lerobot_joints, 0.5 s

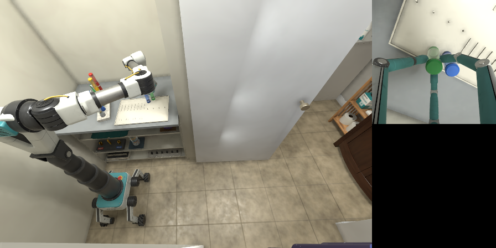R joints 78 62 -92 93 83 -77 -57, 575 -431 117, 0 0 -100, 0 100 0, 26, tips 0 -19 199, 16 10 199, -17 10 199. Torso joints 487. Base. Camera -407 -776 998, 59 7 -81, -2 -100 -9
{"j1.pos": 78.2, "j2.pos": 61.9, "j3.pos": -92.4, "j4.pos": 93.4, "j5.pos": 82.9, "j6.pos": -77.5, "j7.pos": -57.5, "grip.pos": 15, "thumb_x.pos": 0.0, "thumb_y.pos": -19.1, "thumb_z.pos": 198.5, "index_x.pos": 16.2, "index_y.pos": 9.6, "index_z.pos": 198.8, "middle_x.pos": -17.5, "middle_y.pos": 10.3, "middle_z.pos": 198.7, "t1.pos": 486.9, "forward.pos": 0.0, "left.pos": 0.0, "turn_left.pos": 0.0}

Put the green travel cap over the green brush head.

{"j1.pos": 89.2, "j2.pos": 61.3, "j3.pos": -87.7, "j4.pos": 100.8, "j5.pos": 89.8, "j6.pos": -91.7, "j7.pos": -55.2, "grip.pos": 6, "thumb_x.pos": 0.0, "thumb_y.pos": -8.0, "thumb_z.pos": 195.3, "index_x.pos": 1.3, "index_y.pos": 1.0, "index_z.pos": 193.5, "middle_x.pos": -2.5, "middle_y.pos": 1.1, "middle_z.pos": 193.2, "t1.pos": 485.9, "forward.pos": 0.0, "left.pos": 0.0, "turn_left.pos": 0.0}
